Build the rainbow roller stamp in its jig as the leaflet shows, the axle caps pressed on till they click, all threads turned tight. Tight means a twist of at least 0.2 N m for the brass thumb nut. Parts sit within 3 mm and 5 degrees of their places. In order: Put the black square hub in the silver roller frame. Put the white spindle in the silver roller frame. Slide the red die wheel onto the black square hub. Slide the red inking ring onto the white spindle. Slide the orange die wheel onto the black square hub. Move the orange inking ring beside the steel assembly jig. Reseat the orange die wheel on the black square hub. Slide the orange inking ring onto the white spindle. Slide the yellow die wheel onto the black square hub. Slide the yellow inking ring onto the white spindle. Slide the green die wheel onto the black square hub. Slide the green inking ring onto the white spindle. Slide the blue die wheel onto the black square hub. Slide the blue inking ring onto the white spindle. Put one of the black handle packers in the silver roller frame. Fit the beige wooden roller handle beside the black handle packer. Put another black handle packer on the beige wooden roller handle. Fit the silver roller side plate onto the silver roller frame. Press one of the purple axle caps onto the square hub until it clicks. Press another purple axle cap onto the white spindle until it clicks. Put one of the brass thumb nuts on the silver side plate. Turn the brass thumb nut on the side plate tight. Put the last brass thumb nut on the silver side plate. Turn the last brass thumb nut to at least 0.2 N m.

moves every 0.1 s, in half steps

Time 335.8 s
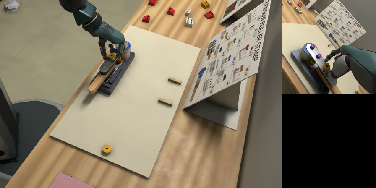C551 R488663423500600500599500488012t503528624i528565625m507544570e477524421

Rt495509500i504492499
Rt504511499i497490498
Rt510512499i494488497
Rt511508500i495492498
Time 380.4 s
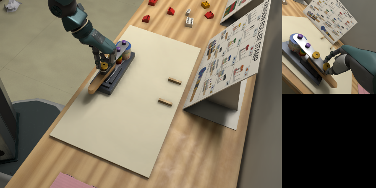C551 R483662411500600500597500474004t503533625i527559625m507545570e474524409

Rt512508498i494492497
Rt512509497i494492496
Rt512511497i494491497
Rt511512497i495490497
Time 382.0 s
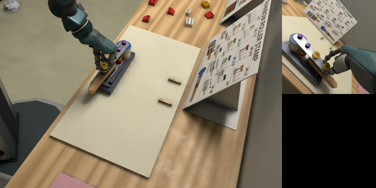C551 R483663411500600500597500474002t500535625i529558625m507545570e474524409

Rt511507500i495492498
Rt511506499i495493497
Rt511507499i494493497
Rt512508498i494492497
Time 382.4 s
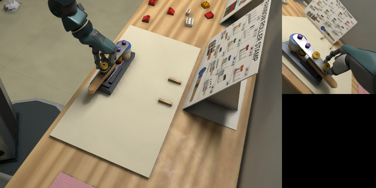C551 R483662411500600500597500474005t503532625i526560625m507545570e474524409

Rt512509497i494492496
Rt512510497i494491497
Rt511512497
Rt510513497i497490497
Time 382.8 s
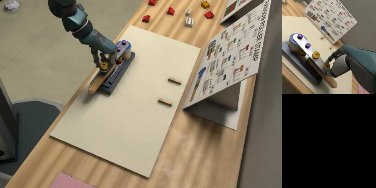C551 R483663411500600500597500474010t511529625i518564626m507545570e474524409

Rt508513496
Rt503498499i498502499
Rt502496499i499505499
Rt500496500i501504500
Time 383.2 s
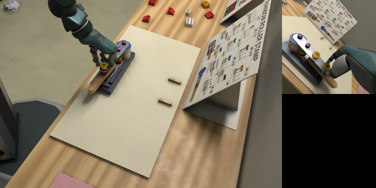C551 R483663411500600500597500474014t514526625i516567625m507545570e474524409

R500500500t493499500i506502500
Rt487503500i511497500
Rt485507500i513494500
Rt491508500i509493500
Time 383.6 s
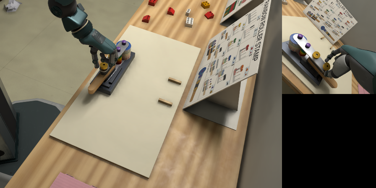C551 R483663411500600500597500474013t502527625i527566625m507545570e474524409

Rt499509499i502492499
Rt507511499i496489498
Rt510512499i494488497
Rt511508500i495492498
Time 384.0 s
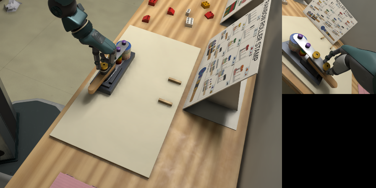C551 R483663411500600500597500474002t501535625i529558625m507545570e474524409

hold
Rt511508499i494493497
Rt511508498
Rt512509497i494492496
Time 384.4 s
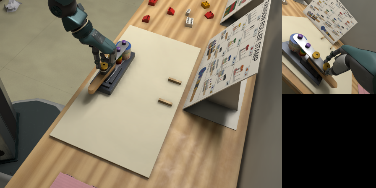C551 R483663411500600500597500474006t504532625i525561626m507545570e474524409

Rt512510497i494491496
Rt512511497i494491497
Ri495490497
Rt509513497
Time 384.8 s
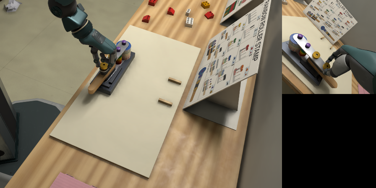C551 R483663411500600500597500474011t512529625i517564626m507545570e474524409

Rt503500499i498501499
Rt501497499i499504499
Rt500496499i500504500
Rt496498500i504503500
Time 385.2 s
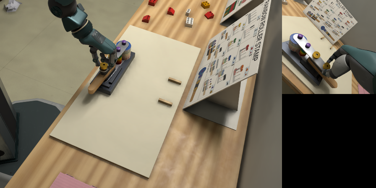C551 R483663411500600500597500474015t514526624i515568625m507545570e474524409

Rt490501500i510499500
Rt486506500i513495500
Rt488508500i512493500
Rt495508500i505492500
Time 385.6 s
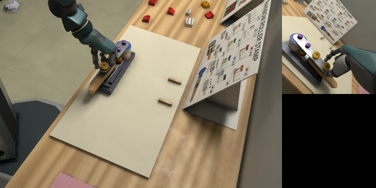C551 R483663411500600500597500474010t500529625i529564625m507545570e474524409

Rt504510499i498490498
Rt509512499i493488497
Rt511508500
Ri495492498
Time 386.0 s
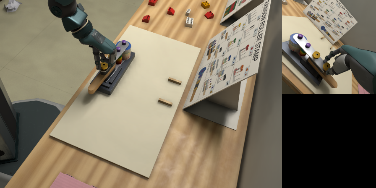C551 R483663411500600500597500474003t501534625i528559625m507545570e474524409

Rt510508499i495492497
Rt511508498i495492497
Rt511509497i494492496
Rt512510497i494492496
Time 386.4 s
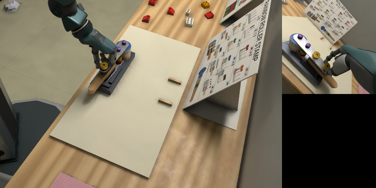C551 R483663411500600500597500474007t505531625i525561626m507545570e474524409

Rt512511497i494491496
Rt511512497i495490497
Ri496489497
Rt504501499i497501500
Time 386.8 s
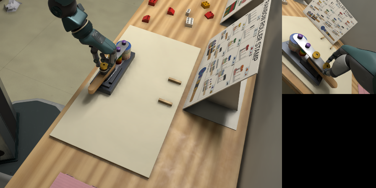C551 R483663411500600500597500474011t513529625i516564626m507545570e474524409

Rt502498499i499503499
Rt501496499i500504499
Rt498497500i502503500
Rt492500500i507501500
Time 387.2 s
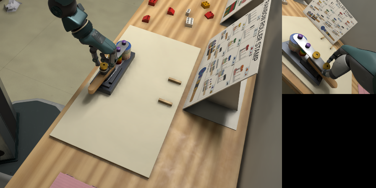C551 R483663411500600500597500474016t514525625i516568625m507545570e474524409

Rt487504500i513496500
Rt486508500i513493500
Rt492508500i508493500
Rt500510499i500491499
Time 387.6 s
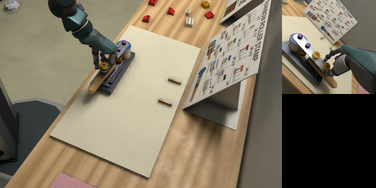C551 R483663411500600500597500474008t499531625i531562625m507545570e474524409

Rt508511499i495489498
Rt510512499i494489497
Rt511507500i495492498
Rt510507499i494492497
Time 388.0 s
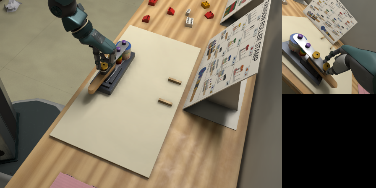C551 R483663411500600500597500474003t502534625i528559625m507545570e474524409

Rt511507499i494492497
Rt511508498i494492496
Rt512509497i494492496
Rt512510497i494491496
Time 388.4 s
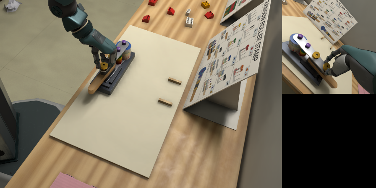C551 R483663411500600500597500474008t505530625i523562626m507545570e474524409

Rt512511497i495490497
Rt511513497i496489497
hold
Rt502499499i498501499
